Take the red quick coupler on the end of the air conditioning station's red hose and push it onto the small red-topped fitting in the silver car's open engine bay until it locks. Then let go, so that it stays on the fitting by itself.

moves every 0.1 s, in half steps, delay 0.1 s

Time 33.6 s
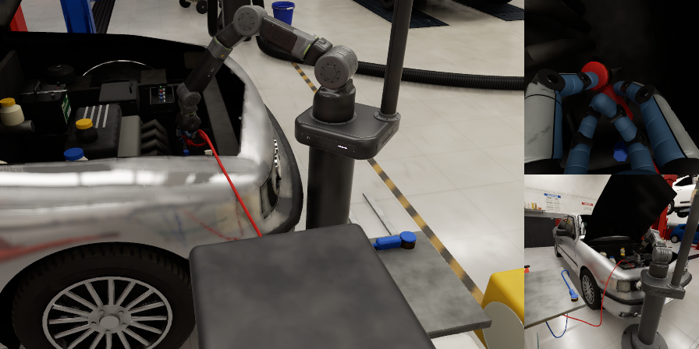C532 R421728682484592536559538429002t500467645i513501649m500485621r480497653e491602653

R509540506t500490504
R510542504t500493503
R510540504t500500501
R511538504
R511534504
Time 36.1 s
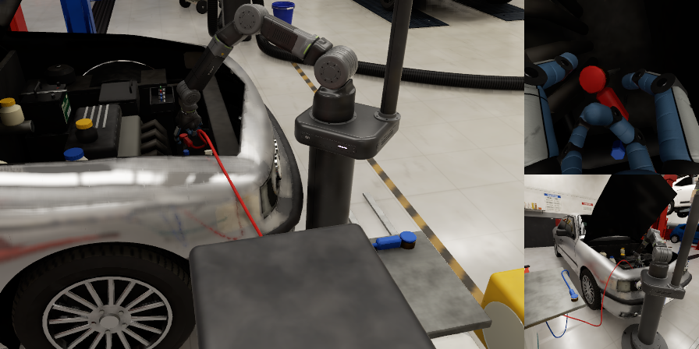C532 R422727683486592536560536428026t500438647i530500646m500480600r455500650e492601654

Ri503500500
Rr502500498
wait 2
R503482492t500510500i515500500m500532535r489500500
R505460485502500500500t500505500i521500500m500571546r483500500
R508432477504498503500t500497500i524500500m500571539r480500500
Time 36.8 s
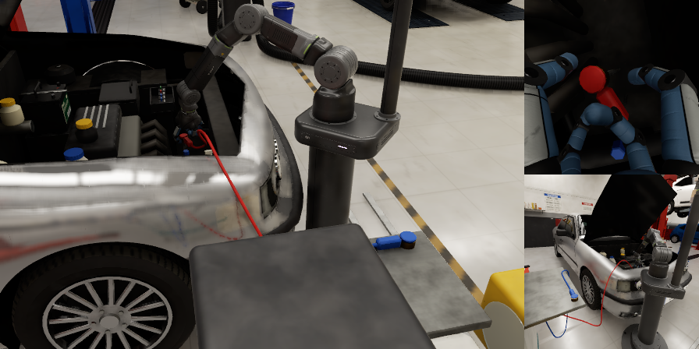C532 R422727683486592536560536428028t500440647i539500647m500483608r457500647e492601653

R509414469t500487500i521500500m500562516r480500500
R514396466504500503500t500483500i520500500m500547502r481500500
R515384460506500503500t500483499i519500499m500533499r481500499
R515376458505500505500t500483499i519500499m500524498r482500499
R515374458505500505500t500488500m500513500
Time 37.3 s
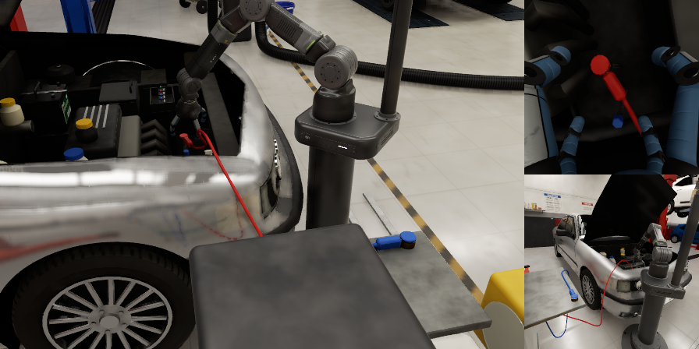C532 R424712678485592537560539430124t500429647i570500647m500568648r430500647e498588649

R515380460505500505500m500506500
R515388462r498500500
R514404468504500503500
R511422473504500501500
R507450481
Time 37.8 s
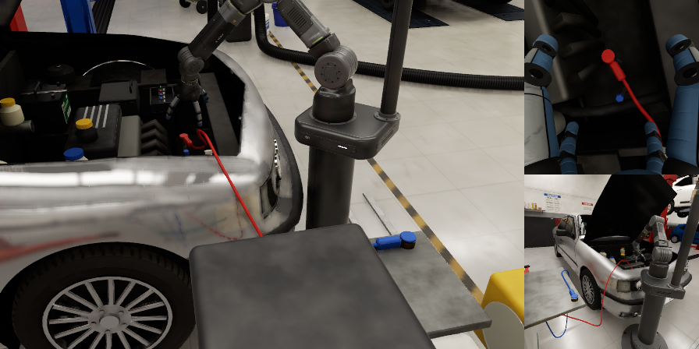C532 R427689670482590541558543431150t500414647i586500646m500586647r414500646e509572642

R504472490
hold
hold
hold
hold
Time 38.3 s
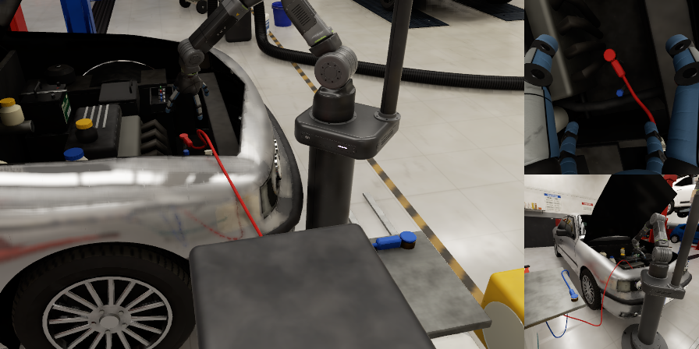C532 R428681667481589542558544432150t500414647i586500646m500586647r414500646e512569640

hold
hold
hold
hold
hold
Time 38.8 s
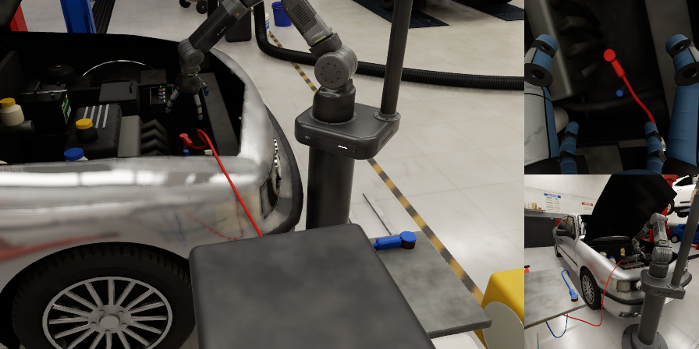C532 R428681667481589542558544432150t500414647i586500646m500586647r414500646e512569640

hold
hold
hold
hold
hold
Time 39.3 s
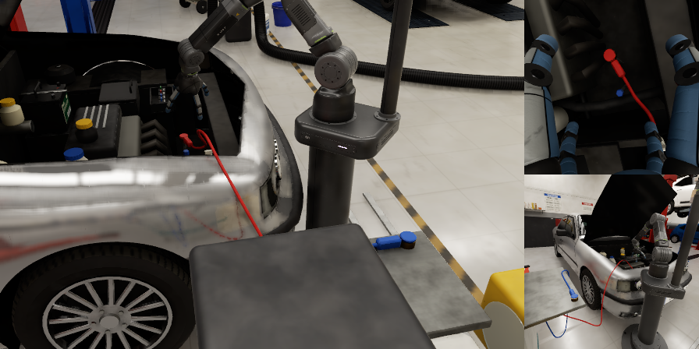C532 R428681667481589542558544432150t500414647i586500646m500586647r414500646e512569640

done
